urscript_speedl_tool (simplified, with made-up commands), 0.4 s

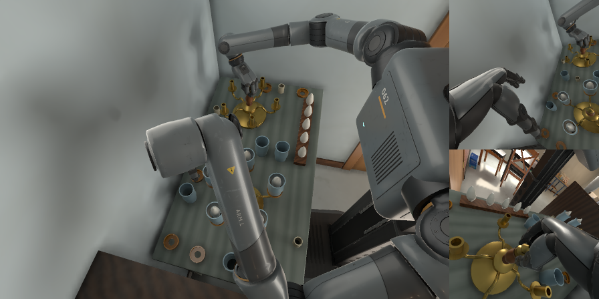R 38 841 805, 0 100 0, 60 0 -80, 22, tips 16 25 124, 25 64 125, 6 63 125, -13 41 66. L -141 494 284, 0 100 1, 55 1 -83, 96, tips 17 13 122, 29 -106 123, 6 -107 125, -13 -40 67. Base. Camera 1018, -7 86 51, 100 8 0

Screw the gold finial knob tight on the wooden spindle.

right: speedl(in_tool([0.002, 0.001, 0.000, 0.01, 0.00, 1.52]), a=5)
right: rq_move(241)
right: set_thumb([0.003, 0.027, -0.006])
right: set_index([-0.002, -0.011, -0.004])
right: set_middle([0.000, -0.004, -0.004])
right: set_ring([0.000, 0.000, -0.010])
left: speedl(in_tool([0.000, 0.000, 0.000, 0.00, 0.00, 0.00]), a=5)
left: rq_move(0)
left: set_thumb([0.000, 0.000, 0.000])
left: set_index([0.000, 0.000, 0.000])
left: set_middle([0.000, 0.000, 0.000])
left: set_ring([0.000, 0.000, 0.000])
set_base([0.000, 0.000, 0.000])
